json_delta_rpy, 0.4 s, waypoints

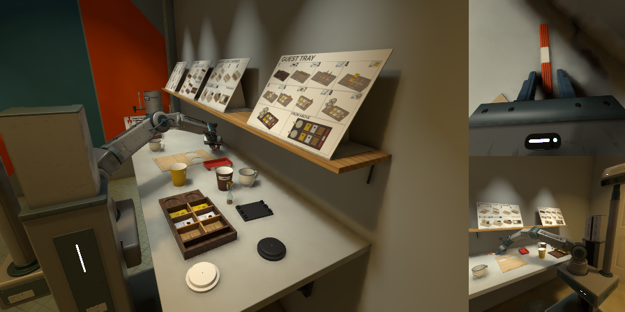R 566 -672 767, 58 -40 -71, -57 -82 -1, 34. Base. Camera -744 -148 1264, 83 -42 -37, -45 -89 2

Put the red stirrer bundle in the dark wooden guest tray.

{"arm": {"position": {"x": 0.1, "y": 0.1, "z": -0.1}, "grip": 0.12}, "base": {"forward": 0.1, "left": 0.0, "turn_left": 0.0}}
